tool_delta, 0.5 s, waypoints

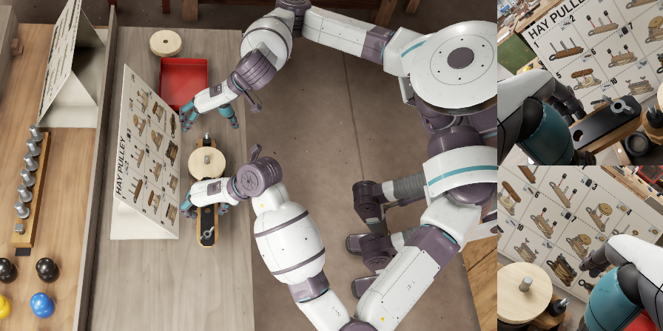R 2 1354 940, 1 100 0, -100 1 -4, 119, tips 21 -14 152, 34 130 154, 9 130 155. L 5 1355 664, 0 100 0, 100 0 4, 49, tips 22 -24 153, 34 -94 155, 9 -94 155. Base. Camera 1507, 7 86 51, 100 -8 0

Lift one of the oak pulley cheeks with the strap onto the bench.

R585506502500500500500t500500500i500500500m500500500 L403501567500500499486t504461488i498521496m499521494 B500500500
